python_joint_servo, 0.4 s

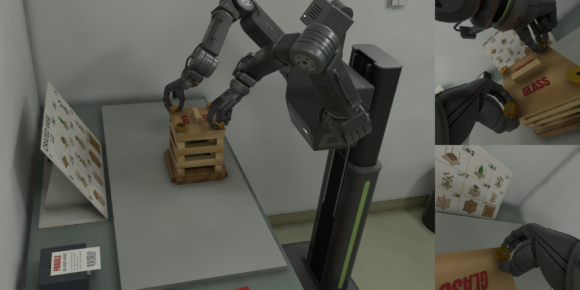R joints 139 13 -132 102 100 -76 116, 524 -103 1053, 0 0 -100, 71 -71 0, 19, tips 10 23 104, 21 56 105, 5 54 105, -8 36 47, -18 35 43. L joints 148 13 -121 125 97 -66 116, 404 20 1053, 0 0 -100, -97 -26 0, 30, tips 13 -18 105, 20 -61 106, 5 -60 105, -8 -34 56, -18 -33 50. Torso joints 666. Base. Camera 770 1274 1788, -24 -82 -53, -97 25 5
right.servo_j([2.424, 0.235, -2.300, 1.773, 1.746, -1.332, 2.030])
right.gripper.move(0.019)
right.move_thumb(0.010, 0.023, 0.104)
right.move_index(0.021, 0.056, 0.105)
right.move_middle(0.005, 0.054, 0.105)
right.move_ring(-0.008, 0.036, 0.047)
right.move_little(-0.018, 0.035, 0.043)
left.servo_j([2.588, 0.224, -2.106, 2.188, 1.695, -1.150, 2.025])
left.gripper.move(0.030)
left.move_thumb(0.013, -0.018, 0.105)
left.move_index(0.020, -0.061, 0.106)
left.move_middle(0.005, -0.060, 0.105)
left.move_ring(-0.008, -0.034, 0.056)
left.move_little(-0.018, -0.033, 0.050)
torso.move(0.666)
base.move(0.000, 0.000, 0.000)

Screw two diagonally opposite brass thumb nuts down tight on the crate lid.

right.servo_j([2.436, 0.237, -2.316, 1.787, 1.737, -1.287, 1.992])
right.gripper.move(0.024)
right.move_thumb(0.010, 0.020, 0.104)
right.move_index(0.020, 0.059, 0.105)
right.move_middle(0.005, 0.058, 0.105)
left.servo_j([2.589, 0.241, -2.104, 2.204, 1.675, -1.135, 1.995])
left.gripper.move(0.020)
left.move_thumb(0.013, -0.021, 0.104)
left.move_index(0.020, -0.053, 0.105)
left.move_middle(0.005, -0.054, 0.105)
left.move_ring(-0.008, -0.034, 0.055)
